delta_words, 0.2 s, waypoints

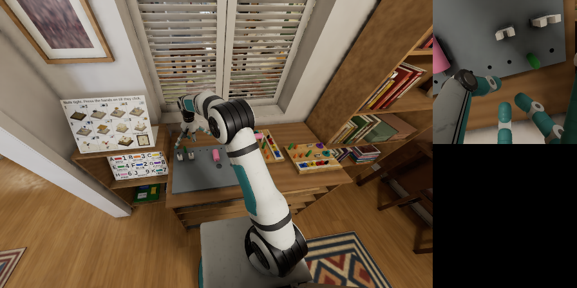R -139 651 622, 1 100 1, -48 0 88, 26, tips 0 -21 146, 113 -37 129, 12 17 146, -12 17 147, -112 -37 129. Base. Head -8 48. Camera 809, 1 75 66, 100 -2 0

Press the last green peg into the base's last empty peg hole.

R left 48 down 18 near 1 tipaway 0 open 1t500500500i499501501m500500500r500500500l500500500 B500500500
